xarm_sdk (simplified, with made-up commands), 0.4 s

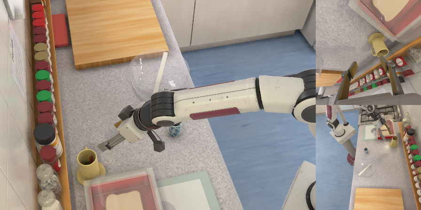R 685 254 169, 60 9 -80, -7 100 6, 81. Camera 248 727 1117, 31 -54 -78, -85 -52 1
arm.set_servo_cartesian([684.8, 254.4, 169.1, 175.9, 36.9, -178.6])
arm.set_gripper_position(476)

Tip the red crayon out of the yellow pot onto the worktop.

arm.set_servo_cartesian([697.8, 324.0, 153.3, 179.5, 41.0, -170.6])
arm.set_gripper_position(510)
